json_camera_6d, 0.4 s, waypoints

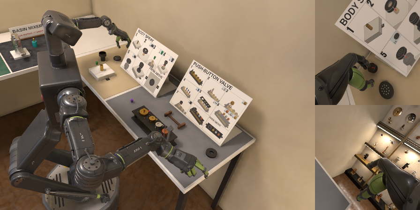R 153 283 1069, 39 77 51, 82 -3 -58, 95, tips 15 -9 124, 24 99 126, 6 103 126, -10 40 66, -21 40 59. L -247 -425 1835, -4 69 72, -97 16 -20, 41, tips 15 -19 124, 24 -75 125, 6 -75 126, -10 -40 66, -21 -39 60. Base. Camera 1037, 8 -74 -66
{"right": {"position": [0.153, 0.283, 1.069], "rotation": [0.428, -0.635, 0.643, 0.817, -0.032, -0.575], "gripper": 0.095, "thumb": [0.015, -0.009, 0.124], "index": [0.024, 0.099, 0.126], "middle": [0.006, 0.103, 0.126], "ring": [-0.010, 0.040, 0.066], "little": [-0.021, 0.040, 0.059]}, "left": {"position": [-0.247, -0.425, 1.835], "rotation": [0.256, 0.705, -0.662, -0.966, 0.160, -0.204], "gripper": 0.041, "thumb": [0.015, -0.019, 0.124], "index": [0.024, -0.075, 0.125], "middle": [0.006, -0.075, 0.126], "ring": [-0.010, -0.040, 0.066], "little": [-0.021, -0.039, 0.060]}, "base": [0.000, 0.000, 0.000]}

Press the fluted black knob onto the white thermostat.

{"right": {"position": [0.154, 0.284, 1.070], "rotation": [0.428, -0.635, 0.644, 0.818, -0.031, -0.575], "gripper": 0.096, "thumb": [0.015, -0.009, 0.124], "index": [0.024, 0.103, 0.126], "middle": [0.006, 0.104, 0.126], "ring": [-0.010, 0.039, 0.066], "little": [-0.021, 0.040, 0.059]}, "left": {"position": [-0.191, -0.404, 1.913], "rotation": [0.316, 0.655, -0.687, -0.945, 0.151, -0.291], "gripper": 0.041, "thumb": [0.015, -0.019, 0.124], "index": [0.023, -0.075, 0.125], "middle": [0.006, -0.075, 0.126], "ring": [-0.010, -0.040, 0.066], "little": [-0.021, -0.039, 0.060]}, "base": [0.000, 0.000, 0.000]}
